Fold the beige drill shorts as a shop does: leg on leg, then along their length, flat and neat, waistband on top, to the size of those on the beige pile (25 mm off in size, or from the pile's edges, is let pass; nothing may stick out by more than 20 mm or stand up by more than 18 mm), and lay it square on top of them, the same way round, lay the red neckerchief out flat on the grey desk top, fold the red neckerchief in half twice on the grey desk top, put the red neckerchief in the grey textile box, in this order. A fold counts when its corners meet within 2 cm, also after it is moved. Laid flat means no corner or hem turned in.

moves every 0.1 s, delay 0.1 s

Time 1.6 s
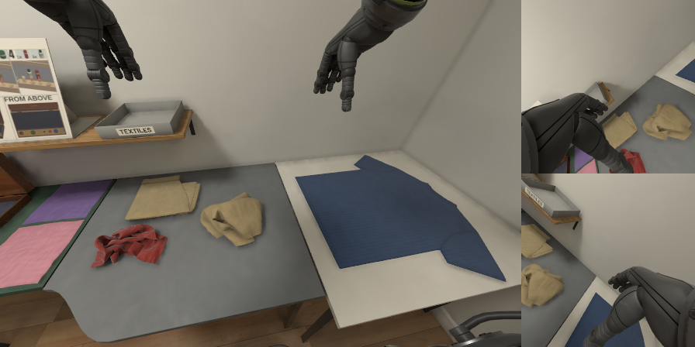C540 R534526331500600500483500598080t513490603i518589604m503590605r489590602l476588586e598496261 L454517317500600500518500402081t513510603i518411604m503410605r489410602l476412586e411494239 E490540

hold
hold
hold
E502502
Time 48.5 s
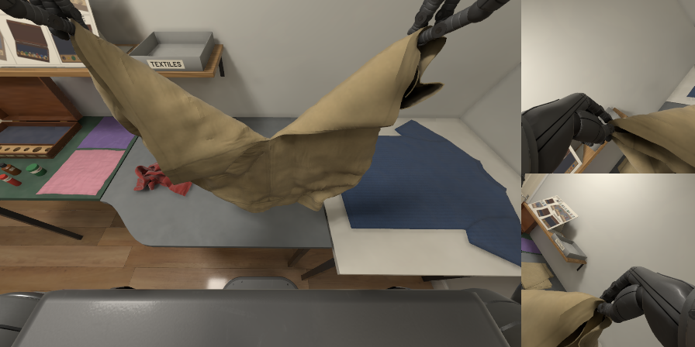C554 R552519314483590541466456583000t514533604i518545606m508545606r490538602l477572592e626533257 L445520315514590542473544414000t513456602i517448607m504466601r490462603l476460592e377532247 E500554

hold
hold
hold
hold
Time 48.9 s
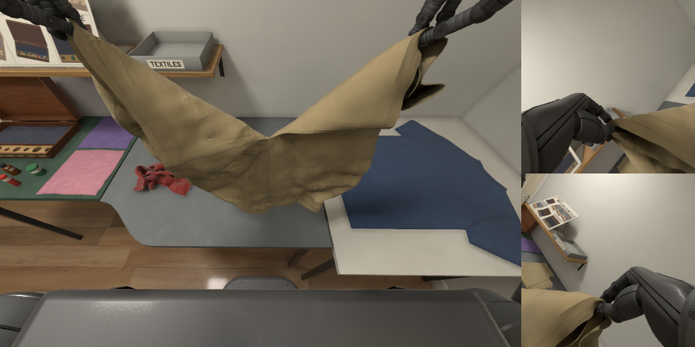C554 R552520314483590540466457583000t514533604i518545606m508545606r490538602l477572592e626533257 L445520315513590541473543414000t513456602i517448607m504466601r490462603l476460592e376532247 E500554

hold
hold
hold
hold
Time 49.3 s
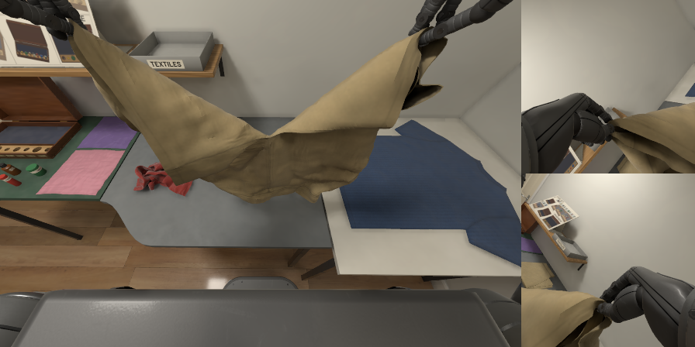C554 R552520314483590540466457583000t514533604i518545606m508545606r490538602l477572592e626533257 L445519315513590541473543414000t513456602i517448607m504466601r490462603l476460592e376532247 E500554

hold
R500507505 L500507505
R500515511 L500515511
R500522517 L500522517
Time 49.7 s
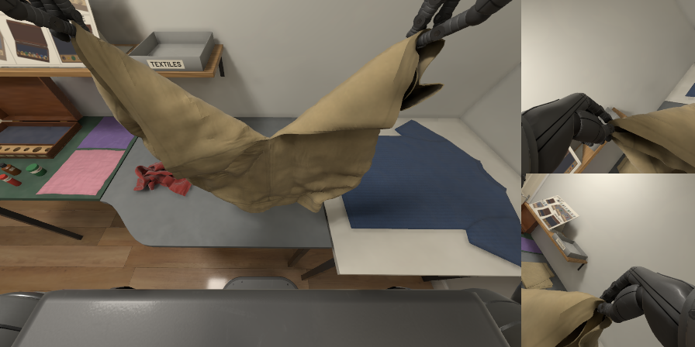C554 R552522316483590540466457583000t514533604i518545606m508545606r490538602l477572592e627534257 L445522317513590541473543414000t513456602i517448607m504466601r490462603l476460592e376533248 E500554

R500524519 L500524519
R500525520 L500525520
R500525520e501506500 L500526521
R500526521 L500527521
